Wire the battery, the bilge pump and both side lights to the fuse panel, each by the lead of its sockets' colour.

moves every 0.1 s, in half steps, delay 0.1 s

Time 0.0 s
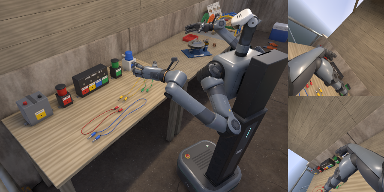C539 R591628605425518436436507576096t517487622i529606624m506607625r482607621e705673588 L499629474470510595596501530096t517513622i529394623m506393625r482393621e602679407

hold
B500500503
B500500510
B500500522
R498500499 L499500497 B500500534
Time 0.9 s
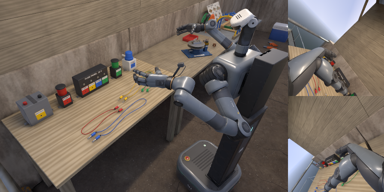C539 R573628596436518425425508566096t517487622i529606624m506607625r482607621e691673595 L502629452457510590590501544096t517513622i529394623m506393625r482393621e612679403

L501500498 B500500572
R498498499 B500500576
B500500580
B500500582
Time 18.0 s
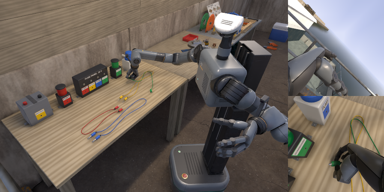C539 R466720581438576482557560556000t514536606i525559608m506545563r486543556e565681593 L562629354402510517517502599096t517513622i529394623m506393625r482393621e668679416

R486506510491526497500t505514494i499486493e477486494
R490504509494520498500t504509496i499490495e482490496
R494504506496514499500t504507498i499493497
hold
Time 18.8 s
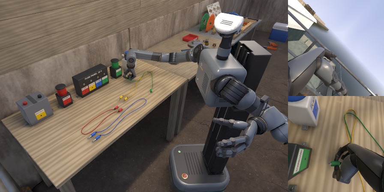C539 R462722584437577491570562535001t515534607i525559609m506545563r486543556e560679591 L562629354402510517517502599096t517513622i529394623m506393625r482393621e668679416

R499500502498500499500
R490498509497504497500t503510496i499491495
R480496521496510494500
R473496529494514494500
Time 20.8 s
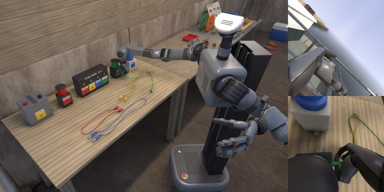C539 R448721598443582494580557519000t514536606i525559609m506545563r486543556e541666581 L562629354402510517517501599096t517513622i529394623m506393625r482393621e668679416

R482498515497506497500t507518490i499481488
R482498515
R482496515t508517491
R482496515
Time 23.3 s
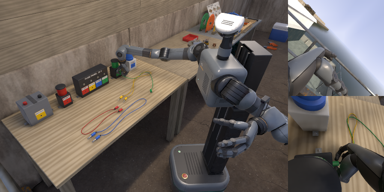C539 R449721597444583495581556516008t518529607i526564609m506544576r487541567e540666581 L562629353402509517517501599096t517513622i529394623m506393625r482393621e668679416

R536488476501492503500t503491500i500502500m500500499e546520537
R541492472504478506500t497499499e556522541
R539492473507464509500t494506498i500502500 L503500499
R538494475509456512500 L503500499
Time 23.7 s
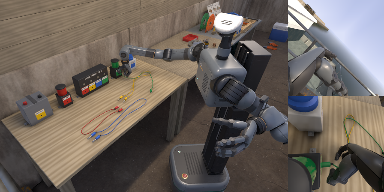C539 R455719593442581492578558524020t523518609i526566609m506544575r487541567e550671588 L562629354402510517517502599096t517513622i529394623m506393625r482393621e668679416

R538494477511454512500t497505499
R540492478510454514500
R537490479510456514500
R537492479511456512500t499501500e562498530
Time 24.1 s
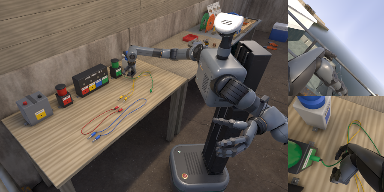C539 R463717587439576479559562552014t518525607i526566609m506544575r487541567e563673597 L562629354402510517517502599096t517513622i529394623m506393625r482393621e668679416

R537490479511454512500e560496527
R537492479512454515500
R537490479512456515500
R537490479510456514500
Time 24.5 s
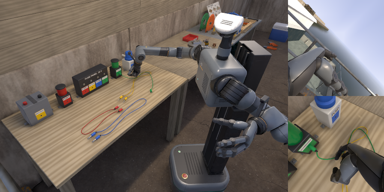C539 R472715582441573465531561573013t517526607i526566609m506544575r487541567e577671603 L562629354402510517517501599096t517513622i529394623m506393625r482393621e668679416

R537490479511454512500
R536492481511454512500
R536490481510456514500e557480513
R536490481512456515500e556482509
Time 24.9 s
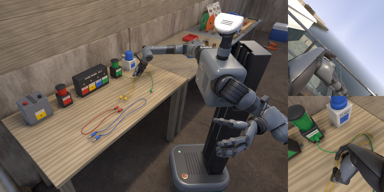C539 R480713577448571452499556583013t517526607i526566609m506544575r487541567e589666608 L562629354402510517517502599096t517513622i529394623m506393625r482393621e668679416

R537490479512456515500e555484506
R536492481512456515500
R536494481511454512500
R536492481511454512500
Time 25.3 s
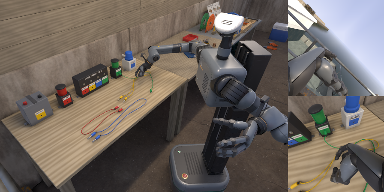C539 R488711572458570442466547581013t517526607i526566609m506544575r487541567e600662609 L562629354402510517517501599096t517513622i529394623m506393625r482393621e668679416

R537492479510456514500
R537494479512456515500
R537496479512454515500
R537500479512454515500
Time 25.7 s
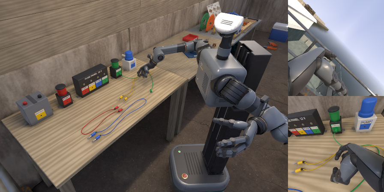C539 R497710567472572436436536568013t517526607i526566609m506544575r487541567e610660609 L562629354402510517517502599096t517513622i529394623m506393625r482393621e668679416

R537502479510454514500
R537504479511456512500
R534508480512456513500
R530518481512456513500
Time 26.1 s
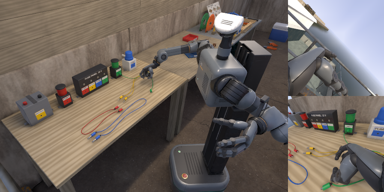C539 R505710563486575435414523545013t517526607i526566609m506544575r487541567e618661607 L562629354402510517517502599096t517513622i529394623m506393625r482393621e668679416

R526524486511460512500
R517524489507466511500
R509524493506472508500
R503518497504480506500
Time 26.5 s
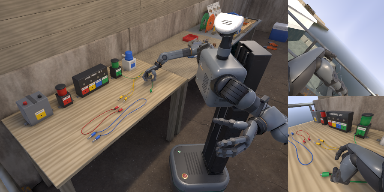C539 R511714560498579439403512520013t517526607i526566609m506544575r487541567e622666605 L562629354402510517517502599096t517513622i529394623m506393625r482393621e668679416

R501512498503488503500
R500508500502494501500
R500502500502498501500
hold
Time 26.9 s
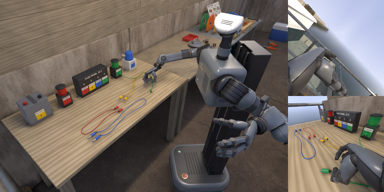C539 R512717559502580440401509509013t517526607i526566609m506544575r487541567e621669604 L562629354402510517517502599096t517513622i529394623m506393625r482393621e668679416

hold
R500500500
hold
R501502498
R504510489506500500500
R507520475515500501500
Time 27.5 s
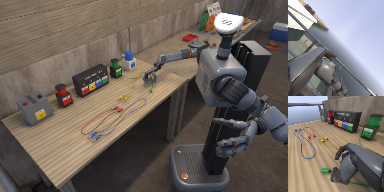C539 R512718559502581441401509509013t517526607i526566609m506544575r487541567e621669604 L562629354402510517517502599096t517513622i529394623m506393625r482393621e668679416

R509528463522500503500
R508532458524500504500
R507534468520500503500
R505532480514500503500
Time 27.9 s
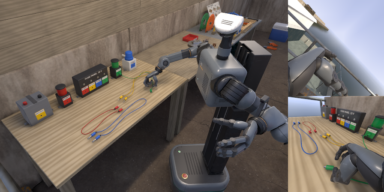C539 R513723553500588453401506510013t517526607i526566609m506544575r487541567e618664606 L562629354402510517517501599096t517513622i529394623m506393625r482393621e668679416

R503528491508500501500
R501522496
R501512498
hold
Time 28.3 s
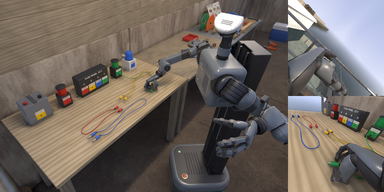C539 R514730550499591459401504511013t517526607i526566609m506544575r487541567e616666606 L562629354402510517517502599096t517513622i529394623m506393625r482393621e668679416

hold
hold
R500504500
R500506500t501502500i500497500
R500506500t500504500i499495500
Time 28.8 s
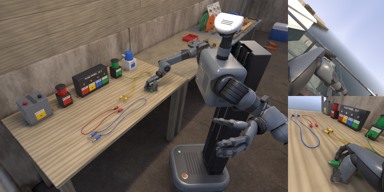C539 R514731550499591459401504511012t517526607i526566609m506544575r487541567e616666606 L562629354402510517517502599096t517513622i529394623m506393625r482393621e668679416

R500504500
Rt500504500i500495500
Ri500495500
Ri500495500
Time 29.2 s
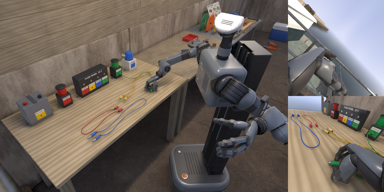C539 R514731550499591459401504511006t518530607i525560609m506544574r487541567e616666606 L562629354402510517517501599096t517513622i529394623m506393625r482393621e668679416

Rt499500501i500501500
R500506500t500501499i500498498r500500499
Rt500505498i499494496m500500497r500500497
R500508500t500507497i499491495
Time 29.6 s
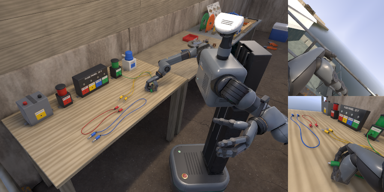C539 R514731550499591459401504511005t518530606i525559608m506544574r487541566e616666606 L562629354402510517517501599096t517513622i529394623m506393625r482393621e668679416

Ri499493497m500500497r500500497
R499508502t500508498i499492497m500500497r500500497
Rm500500497r500500497
Rm500500497r500500497
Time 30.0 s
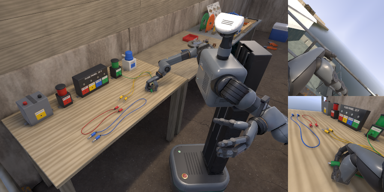C539 R514731550499591459401504511003t518531606i525557608m506544570r487541562e616666606 L562629354402510517517501599096t517513622i529394623m506393625r482393621e668679416

R499510502m500500497r500500497
hold
Rm500500497r500501497
hold
hold
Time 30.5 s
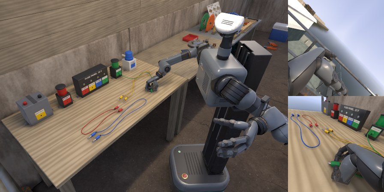C539 R514731550499591459401504511003t518531606i525557608m506544566r487541558e616666606 L563629353402509517517501599096t517513622i529394623m506393625r482393621e668679416

R499500502t501512496i499488493m500501499r500501499
R499488502t502516494i499485491m500501499
R498470499t503517493i499484490
R500456500t503513495i499488493m500500499
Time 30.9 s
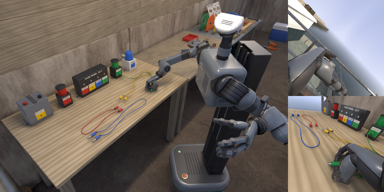C539 R514730550499591459401504511002t516532606i525556608m506545564r486542557e616666607 L562629354402510517517501599096t517513622i529394623m506393625r482393621e668679416

R501448498t503508498i499492496m500500498r500501499
R500446500t503507498i499493497m500500499
R500454500
R500462500t503508497
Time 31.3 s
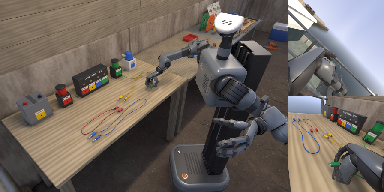C539 R514720550499591459401504511003t516531607i525557609m506545563r486543556e616661608 L562629354402510517517501599096t517513622i529394623m506393625r482393621e668679416

R500478500
hold
hold
hold
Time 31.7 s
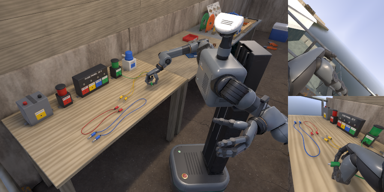C539 R514715550499591459401504511003t516531607i525557609m506545563r486543556e617659608 L562629354402510517517501599096t517513622i529394623m506393625r482393621e668679416

B503500496
B510500486
R498500499 B521499471
R496502501 L491502501 B532499456
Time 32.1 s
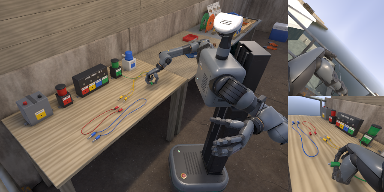C539 R514714553498591459401504514003t516531607i525557609m506545563r486543556e617659608 L557629355402509519520502598096t517513622i529394623m506393625r482393621e665679415

L486502504 B542498447
R495504502 B548498439
B552497432
R501500503 L499498502 B554497429
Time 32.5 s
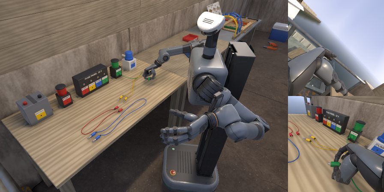C539 R508715571491591460405504530003t516531607i525557609m506545563r486543556e620659607 L515629369407510536536501593096t517513622i529394623m506393625r482393621e637679409

B553497429
B549497434
B543498441
B535498453
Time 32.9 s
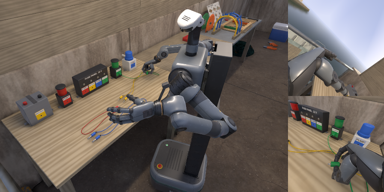C539 R507715594483591463413504550003t516531607i525557609m506545563r486543556e624659605 L471629395417510555555501584096t517513622i529394623m506393625r482393621e598678408

B525499467
R503498497 L508498496 B514499481
L508500494
R501498496 L507500492
